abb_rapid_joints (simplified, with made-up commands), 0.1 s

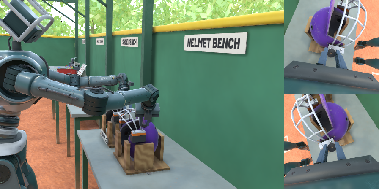R joints 75 34 -75 68 -76 69 -53, 594 -123 262, 9 56 -82, 99 -17 -1, 25. L joints 67 32 -57 63 -86 83 -65, 590 157 259, 2 -57 -82, -100 -3 0, 25. Torso joints 480. Base. Camera 148 -1361 640, 32 93 -18, 95 -32 3
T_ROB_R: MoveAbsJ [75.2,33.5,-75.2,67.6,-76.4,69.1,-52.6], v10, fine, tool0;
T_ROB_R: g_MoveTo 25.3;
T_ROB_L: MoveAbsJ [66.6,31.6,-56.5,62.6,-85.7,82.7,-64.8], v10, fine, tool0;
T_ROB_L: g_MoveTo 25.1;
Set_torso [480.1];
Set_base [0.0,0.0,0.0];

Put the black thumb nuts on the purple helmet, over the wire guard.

T_ROB_R: MoveAbsJ [75.4,33.1,-75.4,66.8,-76.7,69.3,-53.4], v40, fine, tool0;
T_ROB_R: g_MoveTo 12.8;
T_ROB_L: MoveAbsJ [66.7,31.2,-56.5,61.6,-85.5,83.1,-65.9], v40, fine, tool0;
T_ROB_L: g_MoveTo 12.8;
Set_base [0.0,0.1,0.0];
